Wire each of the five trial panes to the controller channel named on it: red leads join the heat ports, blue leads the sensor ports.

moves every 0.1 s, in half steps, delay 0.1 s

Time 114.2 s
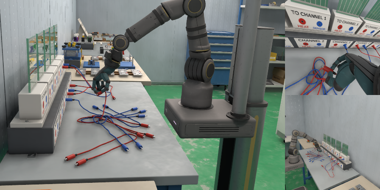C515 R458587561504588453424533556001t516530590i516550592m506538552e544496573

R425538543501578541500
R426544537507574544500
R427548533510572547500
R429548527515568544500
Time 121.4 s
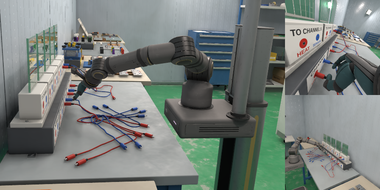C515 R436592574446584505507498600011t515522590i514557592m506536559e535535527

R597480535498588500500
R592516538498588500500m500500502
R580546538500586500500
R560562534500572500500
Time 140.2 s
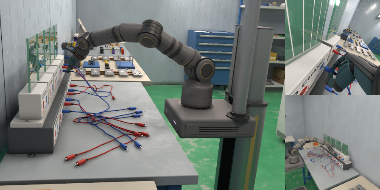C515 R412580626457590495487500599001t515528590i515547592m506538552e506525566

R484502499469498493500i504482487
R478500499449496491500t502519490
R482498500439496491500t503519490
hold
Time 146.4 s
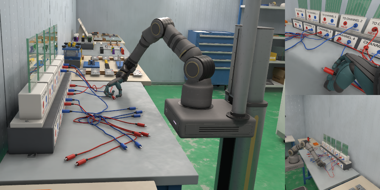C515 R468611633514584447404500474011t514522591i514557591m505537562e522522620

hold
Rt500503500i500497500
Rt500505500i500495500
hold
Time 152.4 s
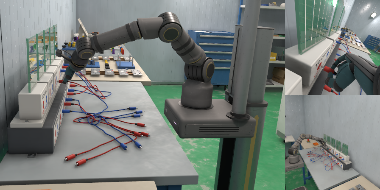C515 R422580571456590498494499600002t515528590i516548592m506538552e522518549

R488498499500500498500
hold
hold
Rt502508497i501491495m500500501
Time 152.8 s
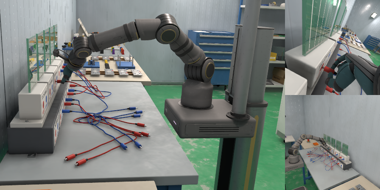C515 R420580570457590498494500600002t515528590i516548592m506538552e520519550

Rt502510496i501490494
Rt502511495i501488493
Rt502513494i502487492
R498500502t503514493i503486491
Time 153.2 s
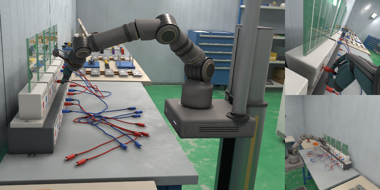C515 R420580570457590498494499600002t515528590i517548592m505538553e520519550

Rt503516492i502484489
Ri503485490
hold
R495500503488502499500t503518490i504484488
R487502501467504499500i504483488
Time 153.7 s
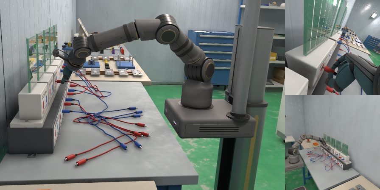C515 R420580570457590498493500600001t515528590i515547591m505538553e519519550

R485502501447504497500
R485500501438502495500
R488498499
R490498498498500500500
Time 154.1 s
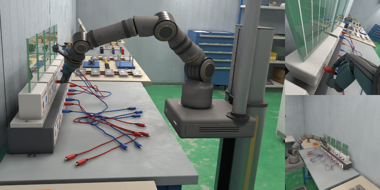C515 R419580570458588479496522598001t513529590i515547591m506538553e518516557

R491500496538498504500
R491500494562500507500
R491498496
R491498496506500501500t506518489
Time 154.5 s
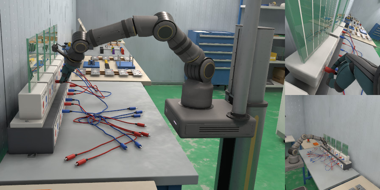C515 R418580570458590486495514599001t513529590i515547591m505538553e518518554

R492500500464500496500
R491500502438498493500
R492498500
R490498500494498499500
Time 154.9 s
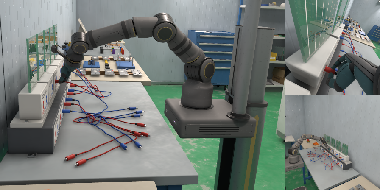C515 R418580570458589480496520598001t514529590i516547591m506538553e517517556

R490498498536500506500
R491500496561500509500
R489498495559500509500
R491498496540500507500
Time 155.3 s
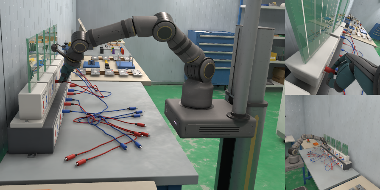C515 R417580570457589486495514599001t514529590i516547591m506538553e517519554

R492498498
R496498499
R500500502
hold
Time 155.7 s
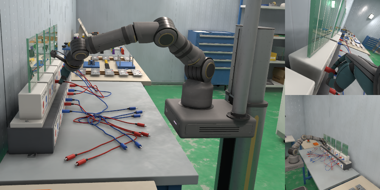C515 R417580570455589501495497600001t514529590i515548591m506538553e518522549

hold
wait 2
R498498500t503510496i502491495
Rt499500500i500499500
R500498500t500499500i500501500
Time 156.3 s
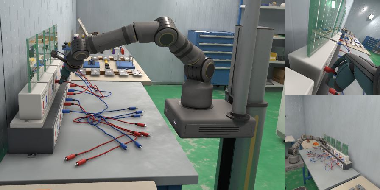C515 R418580570455589501495497600001t515529590i516548592m506538553e518522549

R500500502500498500500t500498500
R500496500500494500500t501498500i500501499
R504488501498486498500t500497500i499502499
R513476497495470495500t500494501i499506499m500499503
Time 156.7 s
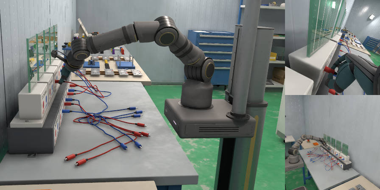C515 R418580570455589500494497600005t514526590i515550592m506538553e519521549

R524466495492454492500t500497500i499506500m500500505
R535458491486438487500t500499500i499504500m500500505
R544456487483426482500t500501500m500500505
R551458480484416480500m500499504
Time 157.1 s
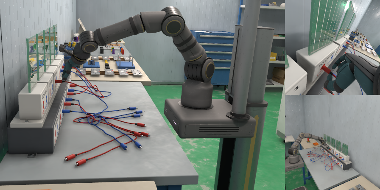C515 R422575568461591485468502595011t514522590i514556591m505537558e525512554

R557462475486412479500m500499504
R560464470490408479500
R563468467492406482500
R565476463495406485500
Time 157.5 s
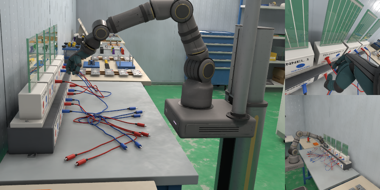C515 R432569563485592465428515568010t514523590i514556591m505536562e533501569

R568482462496404489500
R571490458497404495500
R575496455494404501500
R578502453490406506500
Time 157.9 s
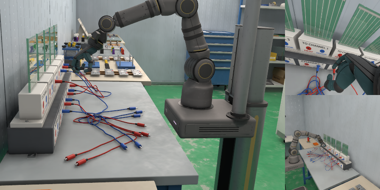C515 R444566557510592462405520522010t514523590i514556591m505536562e539497577

R580508452488408510500
R582516450483408513500
R585524449477410513500
R589534448473412511500
